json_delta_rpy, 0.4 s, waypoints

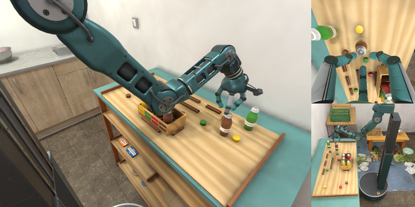R 594 -56 156, -1 1 -100, -89 45 1, 38, tips 0 -27 152, 24 14 153, -24 14 152. Base. Camera 51 -372 577, 42 70 -57, 84 -54 -4

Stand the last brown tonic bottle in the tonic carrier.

{"arm": {"position": {"x": 7.6, "y": -10.6, "z": -5.1}, "rotation": {"roll": -0.3, "pitch": -0.4, "yaw": -0.8}, "index": {"index_x": -0.5, "index_y": -0.3, "index_z": -0.1}, "middle": {"middle_x": 0.5, "middle_y": -0.7, "middle_z": -0.1}}, "base": {"forward": -0.2, "left": 0.0, "turn_left": 0.0}}
